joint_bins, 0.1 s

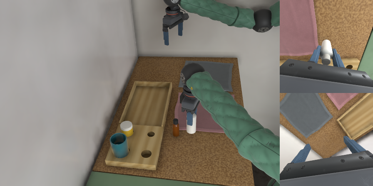R joints 52 -1 -46 79 37 -116 51, 830 115 244, 0 0 -100, 0 100 0, 110. L joints -9 60 -6 123 57 -92 44, 517 453 109, 1 1 -100, -22 97 1, 37. Torso joints 825. Base. Camera 81 1180 875, 56 -58 -59, -76 -64 -10

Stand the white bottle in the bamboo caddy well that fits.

128 128 128 128 128 128 128 255 129 132 133 124 134 127 123 74 128 128 128 128
